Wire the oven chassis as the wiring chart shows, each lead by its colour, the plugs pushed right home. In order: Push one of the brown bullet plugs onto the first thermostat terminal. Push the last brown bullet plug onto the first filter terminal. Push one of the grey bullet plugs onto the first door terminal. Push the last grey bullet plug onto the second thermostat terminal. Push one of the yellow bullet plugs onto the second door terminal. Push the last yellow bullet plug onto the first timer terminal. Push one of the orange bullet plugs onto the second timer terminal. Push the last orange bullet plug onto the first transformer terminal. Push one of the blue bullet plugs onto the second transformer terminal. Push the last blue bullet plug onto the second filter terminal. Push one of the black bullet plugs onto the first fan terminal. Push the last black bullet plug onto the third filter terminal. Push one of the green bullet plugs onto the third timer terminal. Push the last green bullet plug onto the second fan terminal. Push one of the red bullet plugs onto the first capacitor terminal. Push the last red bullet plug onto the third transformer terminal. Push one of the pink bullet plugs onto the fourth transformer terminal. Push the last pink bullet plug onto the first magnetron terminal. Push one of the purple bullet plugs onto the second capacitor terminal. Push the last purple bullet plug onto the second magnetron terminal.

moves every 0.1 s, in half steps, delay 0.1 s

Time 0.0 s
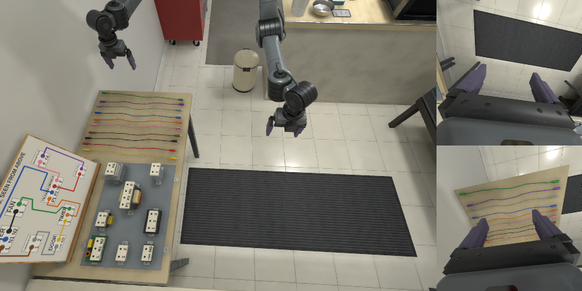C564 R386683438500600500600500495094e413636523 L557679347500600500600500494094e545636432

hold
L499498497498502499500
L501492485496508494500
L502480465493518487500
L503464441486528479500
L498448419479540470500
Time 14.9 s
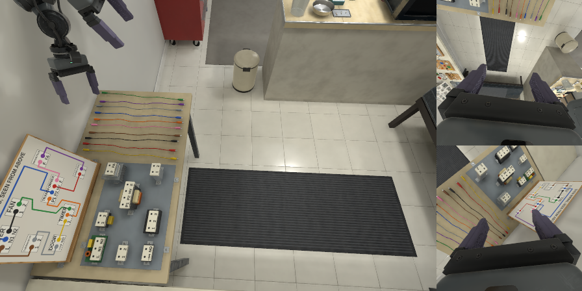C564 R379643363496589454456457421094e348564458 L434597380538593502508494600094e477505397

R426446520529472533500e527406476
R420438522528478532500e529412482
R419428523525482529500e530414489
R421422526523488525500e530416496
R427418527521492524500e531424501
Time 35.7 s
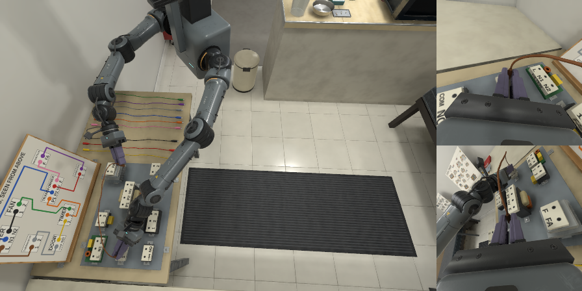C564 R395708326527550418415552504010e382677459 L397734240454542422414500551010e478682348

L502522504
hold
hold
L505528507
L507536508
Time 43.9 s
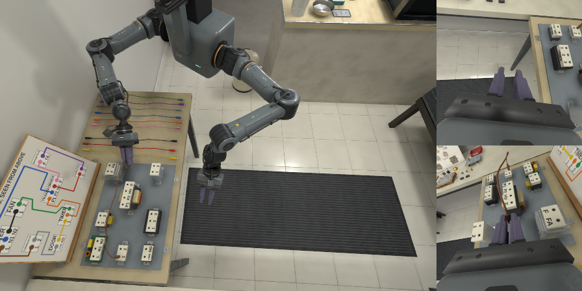C564 R401712328506556418401514503010e361674451 L486718290483574435403499524023e560666371

R455500521500508500500 B499500521
R453502521500508500500 B500500522
R449502523500510500500 B500501522
R450498521500510500500 B500501522
R451498522500508500500 B500500522
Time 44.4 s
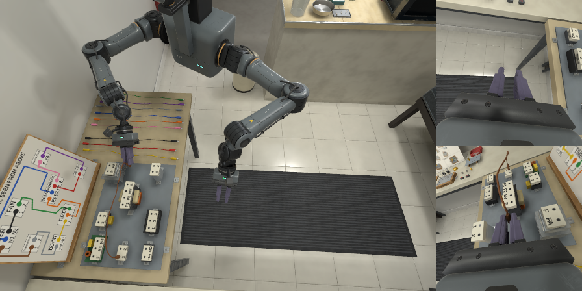C564 R401712328505556418401514503010e356674449 L502718291488574434401499516023e570666379

R450500524500508500500 B500500522
R447502525502510499500 B499501522
R446500524502510499500 B499501523
R450500523500508500500 B500501524
R448500523500510500500 B500500524
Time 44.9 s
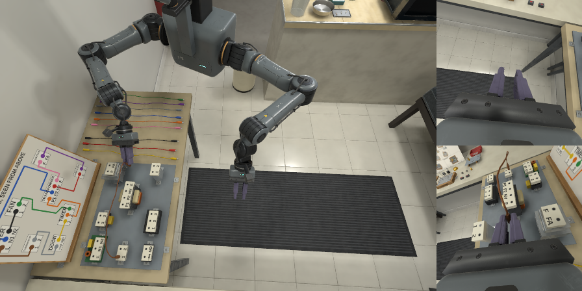C564 R401712328506557418401514503010e352674446 L520718295494574433400499507023e579666388

R444500524500510500500 B500500524
R445500525501510502500 B500501524
R446502525500510500500e473494529 B500501524
R447500524500510500500 B499501524
R446500525500508500500 B499500524
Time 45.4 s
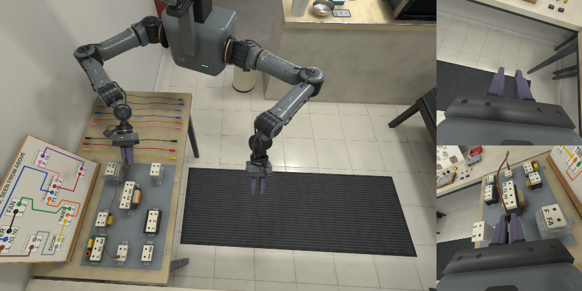C564 R401712328505557418401514503010e348674443 L540718301501574433400499497023e590666400

R444500527500510500500 B500500524
R444500526500510500500 B500501524
R445500524500510500500 B500501525
R445500525500510500500 B500501525
R444500526500510500500 B500501525
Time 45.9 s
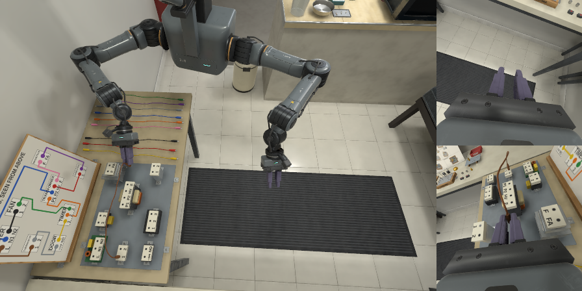C564 R401712328506557418401514503010e345675440 L558718308508574433401499488023e598666412

R444500527500510500500 B500500525
R443500526500510500500 B500500525
R443500527500510500500 B500501525
R443500526500510500500 B500501525
R445500526500510500500e474494534 B500501525
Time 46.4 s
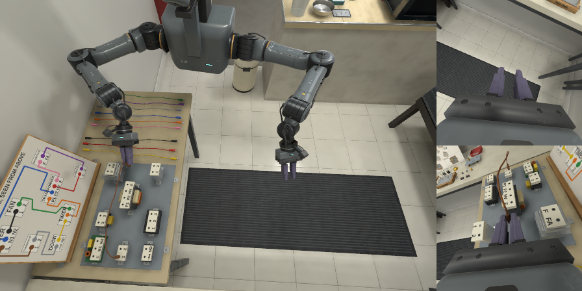C564 R401712328506556418401514503010e342676437 L575718317514574434402499478023e605666424

R443500525500510500500 B500501525
R443500526500510500500 B500501525
R444500527500510500500 B499500525
R444500525500510502500 B499500525
R444500526500510502500 B500501525
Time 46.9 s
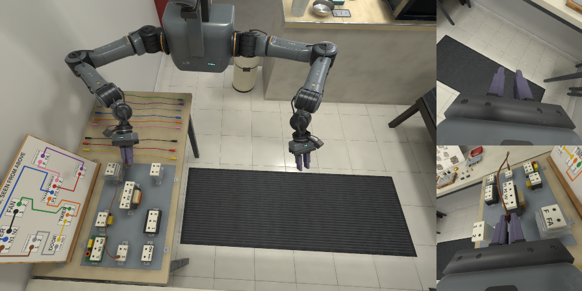C564 R401712328506556418401514503010e340675436 L590718326520574436405499470023e610666435

R444500527500510500500 B500501525
R445500526500510500500 B500501525
R445500527500510500500 B500501524
R444502526502510500500 B500500524
R446502524502510500500 B500500524
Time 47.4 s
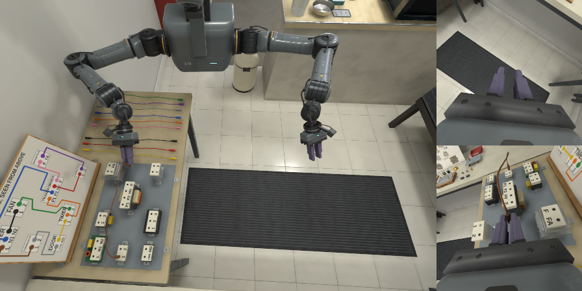C564 R401712328506557418401514502010e339677433 L606718340526574438408499460023e615666451

R445500525500510500500 B500501524
R447500526500510500500 B500501524
R449500525500510500500 B500501524
R448500524500510500500 B500501524
R448500523500510500500 B500500523
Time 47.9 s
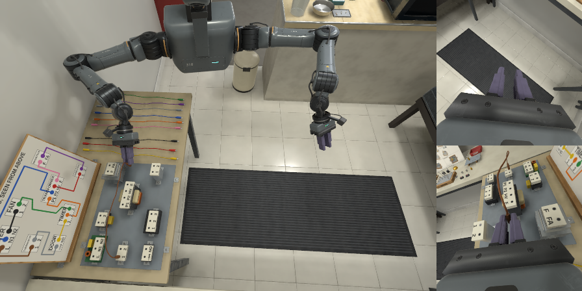C564 R401712328506557418401514503010e339677432 L619718351532574441412499452023e618666461

R447500524500508500500 B500500523
R447500523500508500500 B500501523
R450500523500510500500 B499501522
R454500524500510500500 B499501522
R451500523500508500500 B500500522
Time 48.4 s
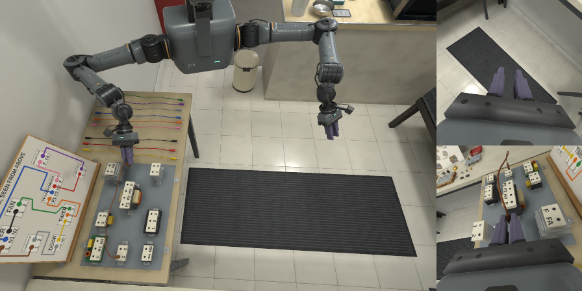C564 R401712328506557418401514503010e338678432 L630718364537574444417499445023e620666474

R451500522500508500500 B500500521
R451498522500508500500 B500501521
R452500523500508500500 B500501521
R456502523500508500500 B500500521
R456500520500510500500 B500500520
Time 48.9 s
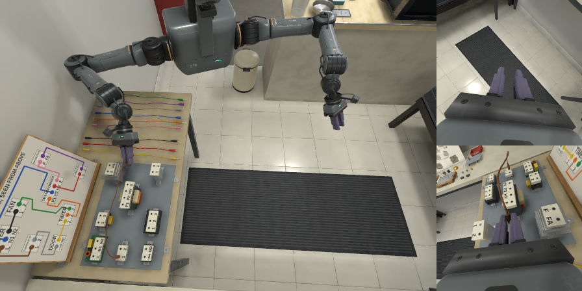C564 R401712329506557418401514502010e339679433 L641718379542574447422499437023e621666489

R455500519500508500500 B500501520
R456500521500508500500e487510540 B500501519
R458500521500508500500 B500501519
R458498518500508500500 B500500519
R460500518500508500500 B500500518
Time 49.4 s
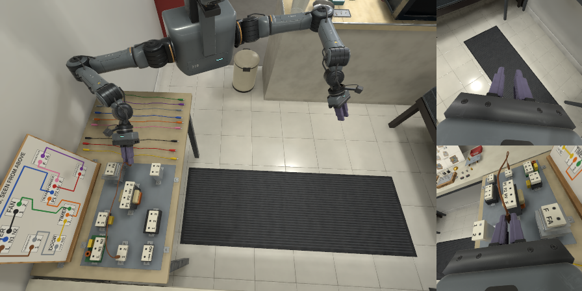C564 R401712329506557418401514503010e340680433 L649718392546574451427499432023e621666500

R459500520500506500500 B500500517
R461500520500506500500 B500501517
R463500518500506500500 B500501517
R465500516500508500500 B500501516
R465500516500508500500 B500500516
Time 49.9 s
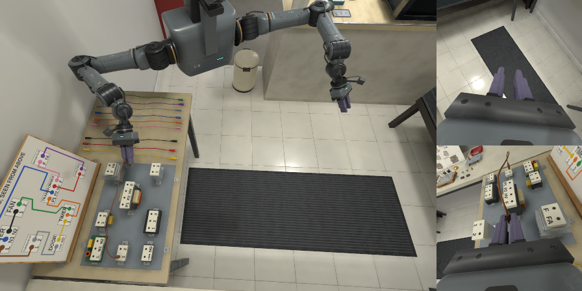C564 R401712329506557418401514502010e341681435 L654718403548574453431499427023e620666508

R465500515500506500500 B500500516
R465500515500506500500e495510532 B500500515
R468500516500506500500e495510530 B500501514
R471500514500504500500e496508531 B500501513
R471502514500504500500 B500500513
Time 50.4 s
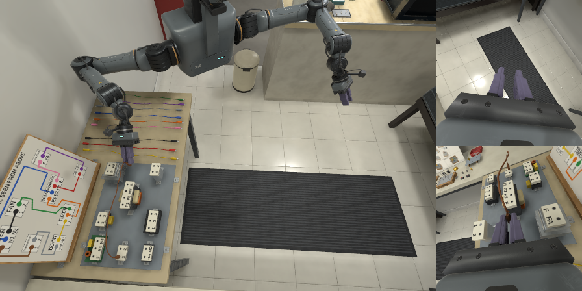C564 R401712329506557418401514503010e343683436 L660718414551574456436499423023e619665518

R471500512500506500500 B499500513
R471498511500506500500 B499500512
R473500512500504500500 B500500512
R475500511500504500500 B500500511
R478500510500504500500 B500501511
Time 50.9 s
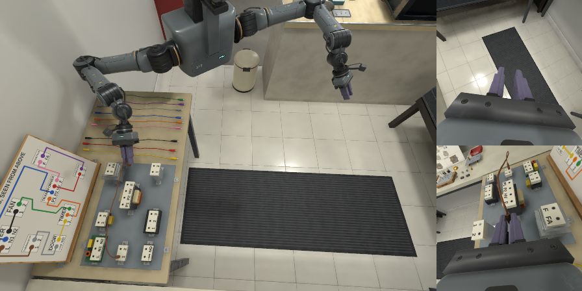C564 R401712329506557418401514502010e344684437 L662718422553574459439499420023e617666523

R478500509500504500500 B500501510
R480500510500504500500 B500500509
R479500510500504500500 B500500508
R480500508 B500500508
R485500508500502500500 B500500508
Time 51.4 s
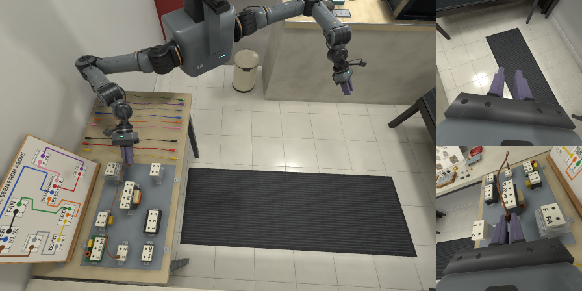C564 R401712329506557418401514503010e345684439 L665718429554574461442499418023e616666529

R486500506500504500500e499506511 B500500507
R486500506e502510510 B500500506
R486500506500502500500 B500500506
R488500505500502500500 B500501506
R491500504500502500500 B500501505
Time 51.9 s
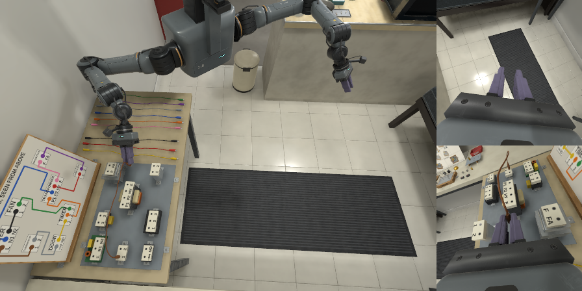C564 R401712329506557418401514502010e347686439 L666718434556574462445499417023e615666533

R493500505500502500500 B500500504
R491500504 B500500503
B500500502
R495500502 B500500502
R497500501500502500500
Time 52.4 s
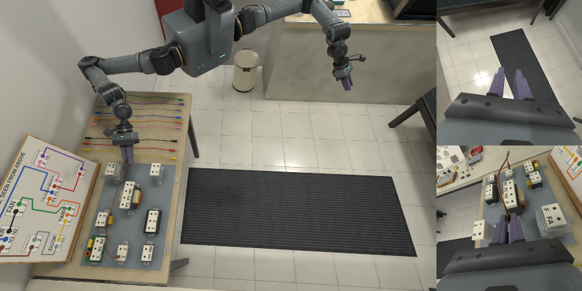C564 R401712329506557418401514502010e347686440 L667718436556574463445499416023e614666535

R497500501
hold
hold
hold
R497496477500502491500 L501502498503498499500
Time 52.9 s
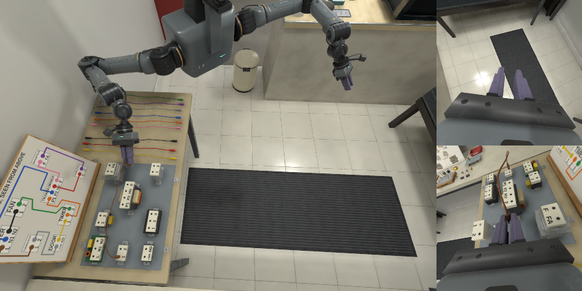C564 R401712329506557418401514503010e347686440 L667718437556574463446499416023e614666535

R494494450501504482500 L504506498508494498500
R488490424500506479500 L506508494509492496500
R481488408499506481500 L505508491510492494500
R477492404499508486500e511498437 L505508496512492495500
R472496404498510492500e514496434 L505506499510492494500
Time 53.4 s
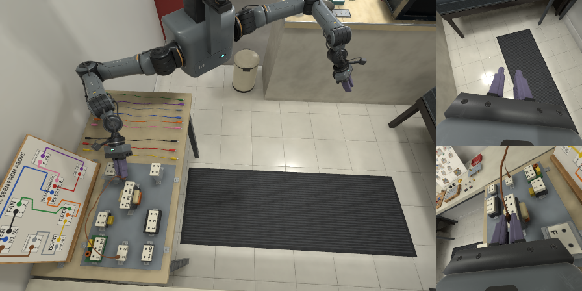C564 R397711311511556418405529507010e348685430 L668720436560575472451507413023e615663529

R468500403497510501500e517488434 L506504497508494493500
R465506404499510506500e521486431 L504504498508494493500
R464512406499510511500e525486431 L504504498508494493500
R461514407497510517500e530488432 L504504498508494493500
R460524408499512522500 L505504499507494492500
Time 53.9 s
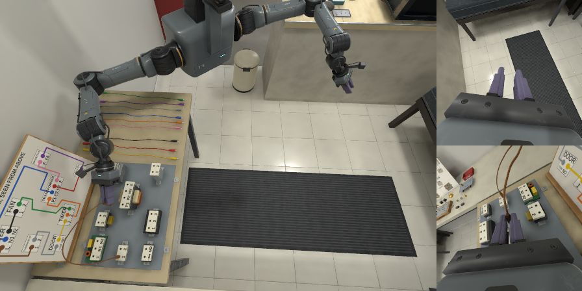C564 R387713282499555417404524516010e355682407 L670721435567572483458519411023e615660519

R461530411501512523500 L505502499507496492500
R463540415501510526500 L504502498508496491500
R464546422500510528500 L504502498508496491500
R472542440500508521500 L503502499507496492500
R482536462500504512500 L504502500506496494500
